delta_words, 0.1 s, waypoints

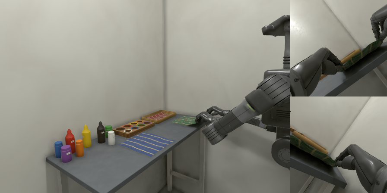R 508 395 1432, -60 59 54, -43 -81 40, 0, tips 14 44 125, 22 50 125, 8 53 128, -13 47 121, -28 49 109. L 390 394 1278, -48 58 65, 35 81 -47, 0, tips 14 -42 125, 22 -49 125, 4 -49 126, -12 -43 120, -27 -48 110. Base. Camera 448, 0 16 99, 100 3 0

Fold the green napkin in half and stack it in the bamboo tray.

R left 20 up 60 away 10 tipnear 2 tipright 2 open 1t506538481i496479490m497486492r500501500l500501500 L left 20 up 60 tipnear 2 tipright 2t505465481i497519491m502511494r500499500l500499500 B500500500
